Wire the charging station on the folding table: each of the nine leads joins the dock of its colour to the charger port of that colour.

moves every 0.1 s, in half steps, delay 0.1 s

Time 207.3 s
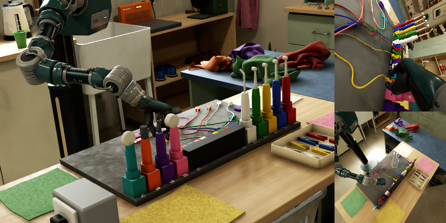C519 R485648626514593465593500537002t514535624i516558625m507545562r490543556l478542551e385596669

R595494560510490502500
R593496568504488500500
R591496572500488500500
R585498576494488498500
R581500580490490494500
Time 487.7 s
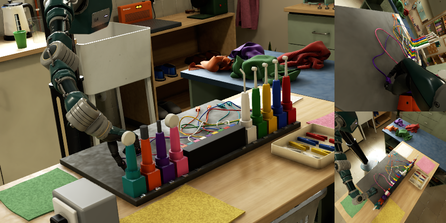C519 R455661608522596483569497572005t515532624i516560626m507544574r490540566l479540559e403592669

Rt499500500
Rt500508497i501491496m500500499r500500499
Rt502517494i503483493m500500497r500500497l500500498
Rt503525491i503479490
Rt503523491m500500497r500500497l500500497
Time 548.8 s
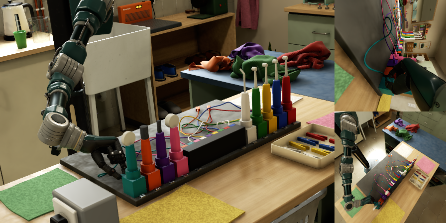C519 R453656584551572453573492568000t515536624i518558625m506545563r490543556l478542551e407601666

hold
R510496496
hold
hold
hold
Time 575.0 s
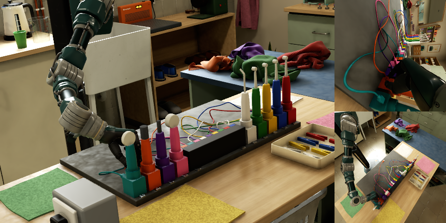C519 R463655592545578456570500571000t516536624i516558625m507545563r490543555l478542551e405607671

R513500489
hold
hold
hold
Rt501530486i506471485
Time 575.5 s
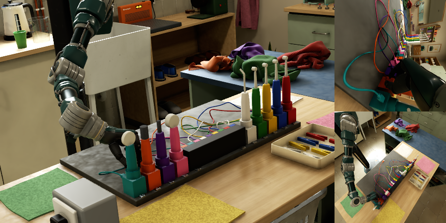C519 R463655591545578456570500572000t517536624i516558624m507545563r490543555l478542551e407606670

R510502494t501532484i506469483
R512502493t501533484
R512502493i506468483
R514500491
hold
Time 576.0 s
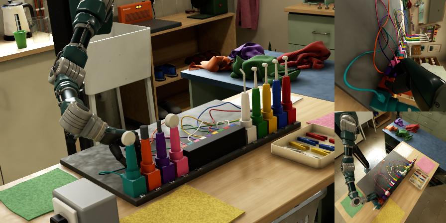C519 R464656591545578456570500572000t517537624i517558625m507545563r490543555l478542551e407606670

R514500491t503533483i506469483
hold
hold
hold
hold
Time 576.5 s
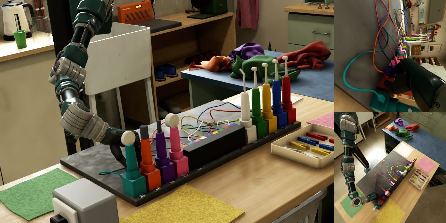C519 R464656591545578457570500572000t519538624i516559625m507545563r490543555l478542551e408606669

hold
R512498491
hold
R512496491
hold
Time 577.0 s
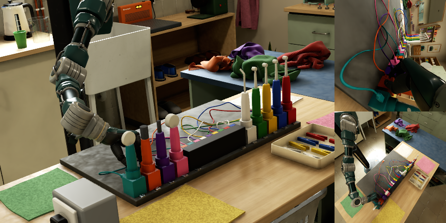C519 R465655590545578456570500572000t519538623i516559625m507545563r490543555l478542551e408605669

hold
hold
R504500498
R502500502t500525489i505475489
Rt500509497i502491497
Rt500499500i500501500
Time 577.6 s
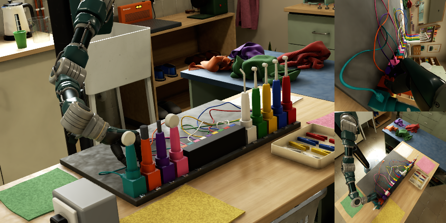C519 R465655590545578456570500572000t519538624i516559625m507545563r490543555l478542551e408606669

Rt500499500i500501500
R502500502t500498500i500501500
Rt500498500i500501500
Rt500497500i500502500
Ri500502499
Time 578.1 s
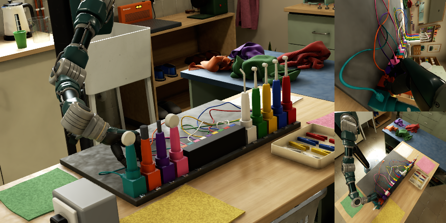C519 R465655590545577456570500571004t519535624i516562625m507545563r490543555l478542551e407606669

hold
Rt498497500i499500500m500501503r500498504l500499504
Rt497497501m500498507l500499503
Rt497497501i500500501m499499507r500498507l501498506
Rt497498500m499500503l500500503
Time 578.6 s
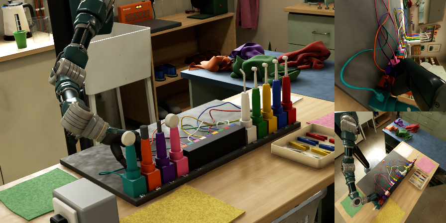C519 R465655590545577456570500571008t517531624i515564625m507544568r490541559l478540554e407606670

Rm500500502r500500502l500500503
Rm500500502r500500502l500500502
Rr500500502
R498486508m500500502r500499503
R489466516m500500502r500500502l501500501
R486450535500494500500t500498501i499502500m500500502r500500501
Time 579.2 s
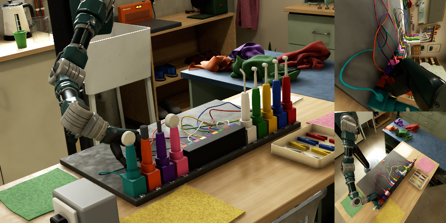C519 R464654591545578456570500571010t515529624i516564626m506543572r490540565l478540558e407606670

R491444558500484500500m500500502
R503450576502472502500t500498500l500499501
R514460587502464502500i500501500
R522470591502460502500
R522476593502458502500e486496505
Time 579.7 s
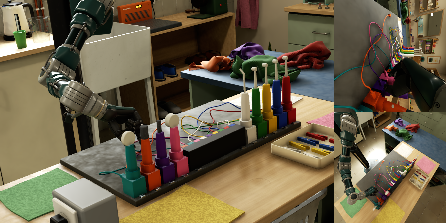C519 R465642607552578465555501584013t515527624i515566626m507543574r490540566l479539560e397607675

R522482593502458502500
R522488595502458500500
R522496597502458500500
R522498597502458502500
R524500599502458502500
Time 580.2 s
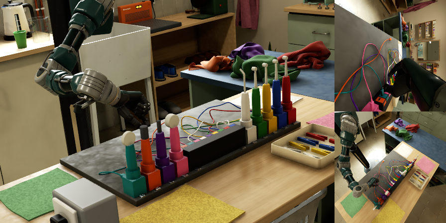C519 R470639631560579486522501597013t515527624i515567626m507543574r490540566l479539560e393608678

R524500599502458502500e498498498
R524498597502458502500e489478487
R522498597500458502500e491474482
R522500597500458502500
R524504597500458502500
